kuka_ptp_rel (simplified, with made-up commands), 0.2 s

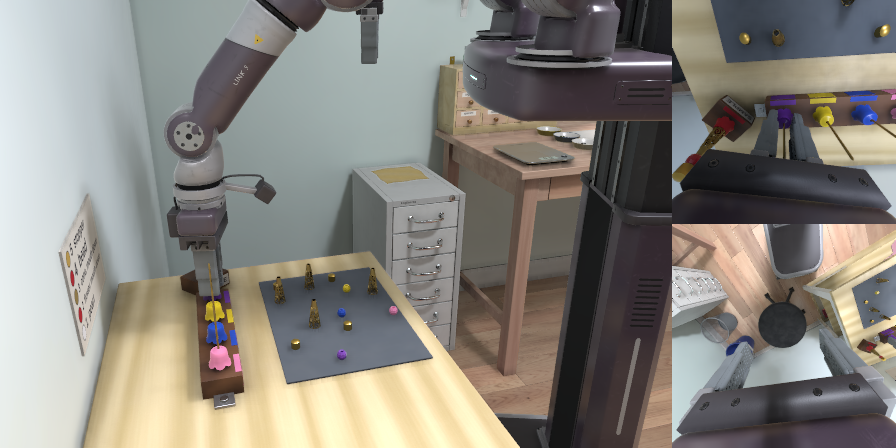R joints -11 7 6 134 0 33 11, 321 -138 330, 0 0 -100, 0 100 0, 94. L joints 11 61 43 36 0 40 -5, 537 279 52, 0 0 -100, -10 99 0, 20. Torso joints 834. Base. Camera 285 980 431, 9 -92 -37, -100 -9 -2

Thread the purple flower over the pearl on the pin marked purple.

L: PTP_REL {A1 -0.08, A2 -0.04, A3 0.03, A4 0.03, A5 0.02, A6 -0.03, A7 0.07}
L: GRIP(29.9)
